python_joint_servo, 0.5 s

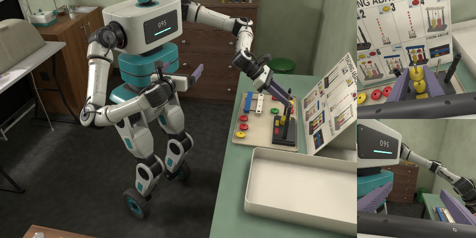R joints 28 39 -14 105 -46 89 -62, 345 -99 1110, -34 94 -7, 94 35 3, 128. L joints 75 24 -86 87 24 -81 -93, 679 156 943, 75 25 -62, 31 -95 0, 37. Torso joints 374. Base. Camera 1070 -919 1645, -56 59 -58, 75 65 -6
right.servo_j([0.494, 0.688, -0.250, 1.833, -0.805, 1.553, -1.089])
right.gripper.move(0.128)
left.servo_j([1.306, 0.420, -1.502, 1.516, 0.427, -1.411, -1.625])
left.gripper.move(0.037)
torso.move(0.374)
base.move(0.000, 0.000, 0.000)

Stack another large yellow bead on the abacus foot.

left.servo_j([1.233, 0.392, -1.572, 1.438, 0.350, -1.329, -1.546])
left.gripper.move(0.047)
